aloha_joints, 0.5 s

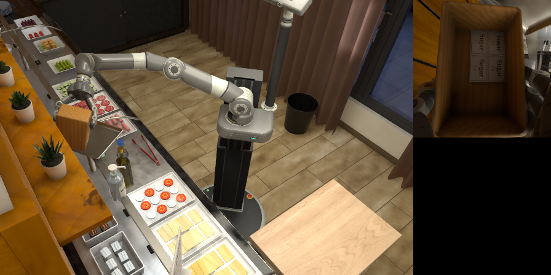R joints 88 58 33 33 3 93 147, 451 -702 1465, 86 6 -50, -21 95 -24, 125, tips 0 -77 177, 30 71 178, 0 71 178, -30 75 179. Torso joints 987. Camera 1512 -1 2512, -71 -8 -70, -15 99 4
[1.528, 1.015, 0.577, 0.581, 0.054, 1.622, 2.560, 0.82, 0.000, -0.077, 0.177, 0.030, 0.071, 0.178, 0.000, 0.071, 0.178, -0.030, 0.075, 0.179, 0.987]

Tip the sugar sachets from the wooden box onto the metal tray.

[1.662, 1.128, 0.701, 0.622, 0.224, 1.658, 2.423, 0.72, 0.000, -0.055, 0.179, 0.030, 0.056, 0.180, 0.000, 0.055, 0.179, -0.030, 0.069, 0.181, 0.987]
